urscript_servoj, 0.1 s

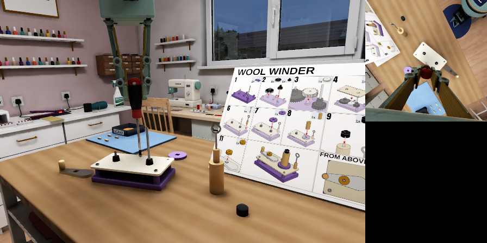R joints -9 25 117 0 37 148, 662 105 220, 0 0 -100, -67 75 0, 31. Torso joints 160. Base. Camera 208 -296 270, 84 49 -22, 50 -87 -4
servoj([-0.1654, 0.4442, 2.0468, -0.0041, 0.6492, 2.5802])
rq_move(211)
set_torso([0.160])
set_base([0.000, 0.000, 0.0000])

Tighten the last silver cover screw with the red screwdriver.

servoj([-0.1642, 0.4445, 2.0436, -0.0035, 0.6515, 2.2296])
rq_move(255)
set_base([0.000, 0.000, -0.0002])
